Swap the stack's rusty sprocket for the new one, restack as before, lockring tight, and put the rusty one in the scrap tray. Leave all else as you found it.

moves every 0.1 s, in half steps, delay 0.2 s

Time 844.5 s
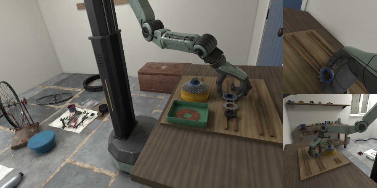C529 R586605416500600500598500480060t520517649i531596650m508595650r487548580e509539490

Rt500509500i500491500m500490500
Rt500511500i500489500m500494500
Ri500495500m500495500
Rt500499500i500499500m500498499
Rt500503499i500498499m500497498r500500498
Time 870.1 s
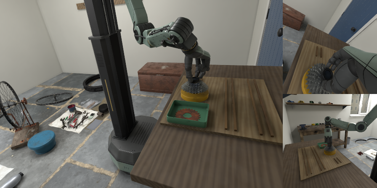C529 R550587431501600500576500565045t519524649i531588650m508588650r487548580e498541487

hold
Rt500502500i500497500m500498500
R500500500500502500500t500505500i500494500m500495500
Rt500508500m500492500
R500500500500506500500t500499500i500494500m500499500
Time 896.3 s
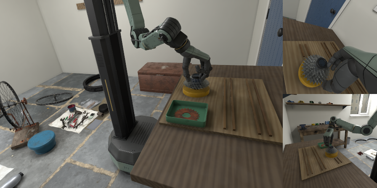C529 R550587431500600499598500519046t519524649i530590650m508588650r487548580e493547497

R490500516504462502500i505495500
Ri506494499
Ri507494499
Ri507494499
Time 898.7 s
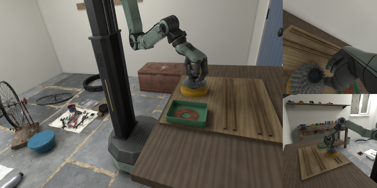C529 R550587431500600501564501423024t519535649i530578650m508578650r487549579e488557522

R500500500498566501500
R503500500498564501500
R503500500498568501500t503499500
R506500500500572500500t506498500
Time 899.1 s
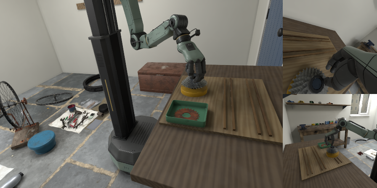C529 R549587431500600500519500402024t517535649i530578650m508578650r487549579e490557525

R507500502500574500500t507496501
R505500503501580502500t507494502
R503500503501584502500t505493502
R503500503501576502500t503492502
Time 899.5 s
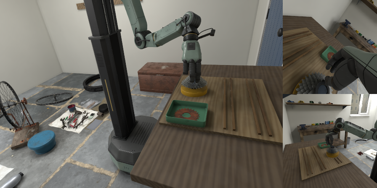C529 R549587431501600500466500406020t518539647i530578650m508578650r487549580e498555520

R501498502501564502500t500493501
R500498500500542503500t498499500
R500498500501518502500t497500500
Rt497502499
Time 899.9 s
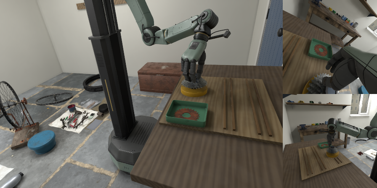C529 R550587431501600500421500439026t523533649i530578650m508578650r487549580e510549511

Rt498502499
R500500500t499501500i500501500m500501500
Rt500496500i500505500m500504500
Rt500493500i500508500m500508500
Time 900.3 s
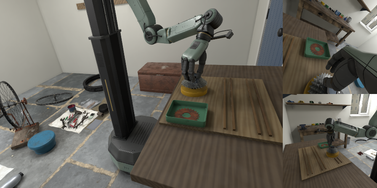C529 R550587431500600500416500445025t520533649i530578650m508578650r487549580e512547509

Rt500491500i500509500m500509500
hold
hold
hold
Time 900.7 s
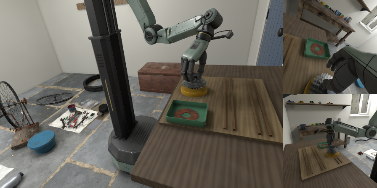C529 R550587431500600500416500445041t519526649i530587650m508587650r487549580e512547509

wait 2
R500500500500498500500
R500500500500496500500
R500500500500482500500
R500502500500462500500
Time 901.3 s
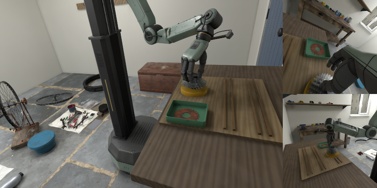C529 R550587431500600500417500444045t519524649i530588650m508588650r487549580e512547509

R498502501500442500500
R497502503500426500500
R495502504500418500500t494500500
R492502506500420500500t489499500
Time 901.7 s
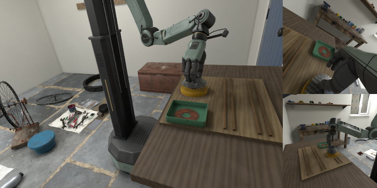C529 R550587431500600500434500425045t524524649i530588650m508588650r487549580e506551514

R491502508500424500500t487494500
R492502509500426500500t484488501
R495502509499428498500t487484501
R498502510499432498500t490480502
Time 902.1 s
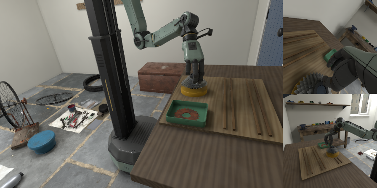C529 R550587430499600501494500400032t523537647i530588650m508588650r487549580e495555522

R500502506499434498500t496483501
R501500502500436500500t501491501
R500500497502436499500t507503501
R500500497502436499500t507507500
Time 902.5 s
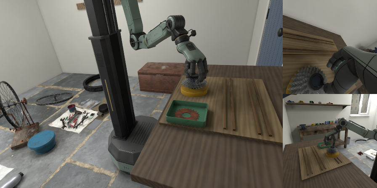C529 R550587431499600500545500411052t511517648i530588650m508588650r487549580e488557525

R499500498500434497500t506507500
R498498501500432497500
R498498501500430500500
R499500498501428502500
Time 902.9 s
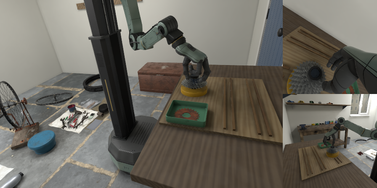C529 R550587431500600500583500444046t519523649i530588650m508588650r487549580e488556520

R500500497503424500500
R500500497502418499500
R499500498500416500500
R500500500501414502500
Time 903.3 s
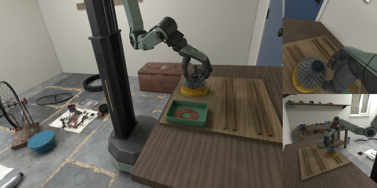C529 R550587431500600499600500498046t520524649i530588650m508588650r487549580e490552507

R500498500503422500500
R500498503503436500500
R497500505503458503500
R492500509503480503500i502498500
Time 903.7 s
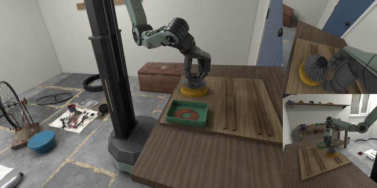C529 R550587430501600499586500551046t520524649i529589650m508588650r487549580e496543490

Ri504498501
hold
Ri505503501
Rt500503500i504499500m500497500
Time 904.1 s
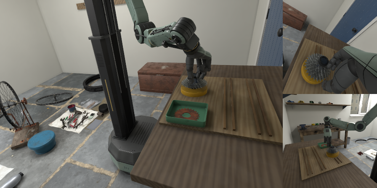C529 R551587430501600499575500566044t520524649i528585650m508588650r487549580e499540486

Rt500506500i503496500m500494500
Rt500509500i502493500m500491500
Rt500511500i502493501m500490500
Rt500511500i502498501m500489500
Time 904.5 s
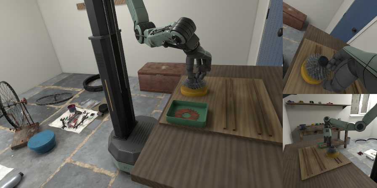C529 R551587430501600499575500566035t520528649i529579649m508584650r487549580e499540486

R498500507t500506500i501498501m500495500
Rt500504500i501499501m500495500
Rt500502499i501501500m500498499
Rt501511497i500497499m500494498r500500498
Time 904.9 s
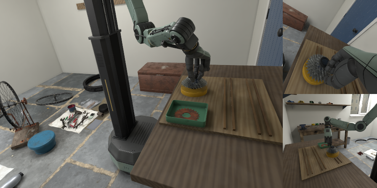C529 R550587431500600500575500567014t520539649i530570649m508573650r487549580e499540486

Rt501519494i499493497m500491496r500500496
Rt502519493i499491497m500490496
Rt501511496i499495498m500495498r500500496
Rt499489504i501505502m500507503r500500504
